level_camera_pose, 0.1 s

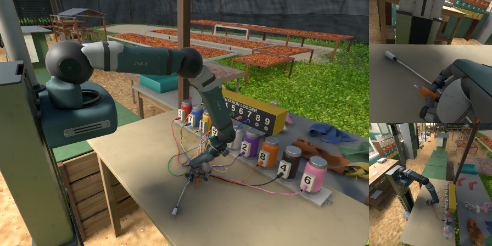R 59 653 721, -2 91 -40, -99 2 10, 0, tips 17 36 104, 19 58 107, 5 40 64. Base. Camera 1540, 0 46 89, 100 0 0
R515663430498591460401502510000t500500500i500500500m500500500 B500500500

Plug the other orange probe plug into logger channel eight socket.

R519653432500587451404513524000t503518489i504480487
